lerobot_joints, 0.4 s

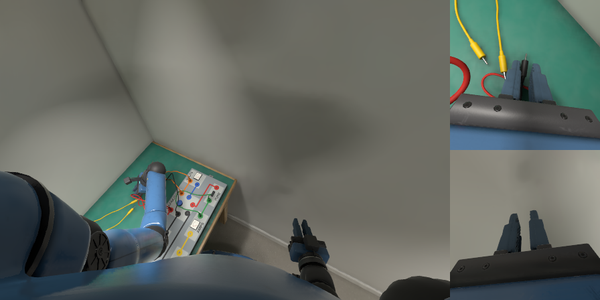R joints -1 -62 144 -1 -21 2, 283 -215 245, 87 0 -49, 0 100 0, 18. L joints 23 6 74 -43 -82 -84, 371 505 27, -26 62 -74, 92 39 0, 18. Torso joints 795. Base. Camera 101 11 890, 57 9 -82, 16 -99 0
{"right_j1.pos": -0.6, "right_j2.pos": -61.5, "right_j3.pos": 143.7, "right_j4.pos": -1.4, "right_j5.pos": -21.3, "right_j6.pos": 1.5, "right_grip.pos": 20, "left_j1.pos": 23.3, "left_j2.pos": 5.9, "left_j3.pos": 74.3, "left_j4.pos": -42.9, "left_j5.pos": -82.5, "left_j6.pos": -83.7, "left_grip.pos": 19, "t1.pos": 795.3, "forward.pos": 0.0, "left.pos": 0.0, "turn_left.pos": 0.0}

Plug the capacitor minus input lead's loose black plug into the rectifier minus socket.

{"right_j1.pos": -0.9, "right_j2.pos": -61.5, "right_j3.pos": 143.7, "right_j4.pos": -2.2, "right_j5.pos": -21.3, "right_j6.pos": 2.4, "right_grip.pos": 20, "left_j1.pos": 23.9, "left_j2.pos": 6.2, "left_j3.pos": 72.2, "left_j4.pos": -43.4, "left_j5.pos": -80.4, "left_j6.pos": -83.1, "left_grip.pos": 0, "t1.pos": 795.3, "forward.pos": 0.2, "left.pos": 0.0, "turn_left.pos": 0.0}
